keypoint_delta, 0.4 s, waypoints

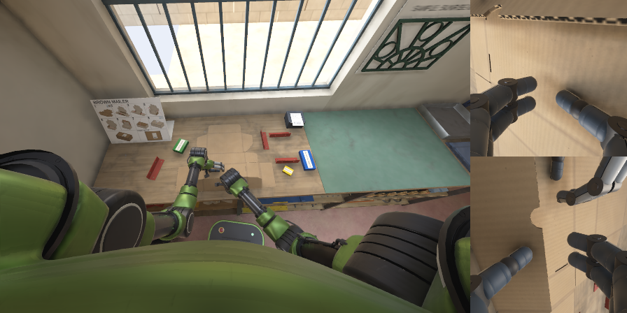R -24 875 326, -3 78 63, -5 -63 77, 36, tips 0 -26 145, 12 27 147, -12 27 147. L -97 924 397, 64 76 4, -76 64 -5, 19, tips 0 16 143, 12 -20 146, -12 -20 146. Base. Camera 949, 0 88 47, 100 0 0

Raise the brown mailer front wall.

R500503504500502496499496503t500499501i500500500m500500500 L500501502471525498530475502t500538504i500500500m500500500 B500500500
